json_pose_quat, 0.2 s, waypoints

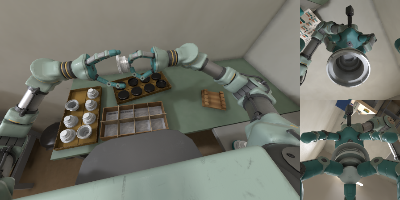R 457 -1 331, -1 100 0, -100 -1 0, 23, tips 0 -19 131, 17 10 130, -17 10 131. L 459 38 331, 0 -100 0, 100 0 0, 142, tips 0 81 147, 71 -41 147, -71 -41 147. Base. Camera 98 -14 590, 57 -11 -81, -19 -98 0
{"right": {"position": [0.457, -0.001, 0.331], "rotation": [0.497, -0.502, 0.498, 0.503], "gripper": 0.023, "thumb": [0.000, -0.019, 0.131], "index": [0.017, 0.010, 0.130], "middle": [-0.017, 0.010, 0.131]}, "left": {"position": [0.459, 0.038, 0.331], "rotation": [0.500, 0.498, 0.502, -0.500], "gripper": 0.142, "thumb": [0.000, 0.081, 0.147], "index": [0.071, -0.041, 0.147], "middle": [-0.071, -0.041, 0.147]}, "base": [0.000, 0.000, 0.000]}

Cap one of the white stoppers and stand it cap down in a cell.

{"right": {"position": [0.458, -0.020, 0.330], "rotation": [0.494, -0.504, 0.501, 0.501], "gripper": 0.009, "thumb": [0.000, -0.008, 0.125], "index": [0.004, 0.002, 0.121], "middle": [-0.003, 0.002, 0.121]}, "left": {"position": [0.459, 0.054, 0.330], "rotation": [0.499, 0.499, 0.503, -0.499], "gripper": 0.123, "thumb": [0.000, 0.067, 0.147], "index": [0.061, -0.035, 0.147], "middle": [-0.060, -0.034, 0.147]}}
